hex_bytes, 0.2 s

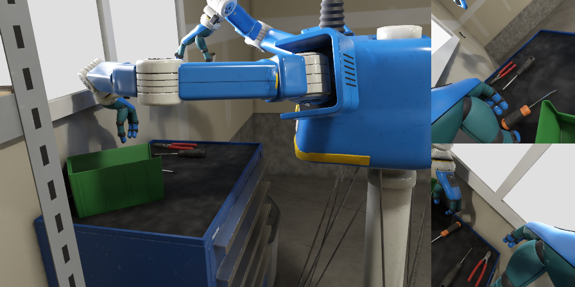R -80 142 1299, 0 100 0, -94 0 33, 96, tips 15 -12 123, 21 106 124, 4 106 125. L -289 319 1119, -1 100 -4, -25 -4 -97, 43, tips 15 -18 124, 21 -76 125, 4 -75 125. Camera 461, -2 31 95, 100 7 0

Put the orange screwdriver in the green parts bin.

7FC8018018008008000008008008008008008008008008008226759688547F98A38F5800800800800800800800800800
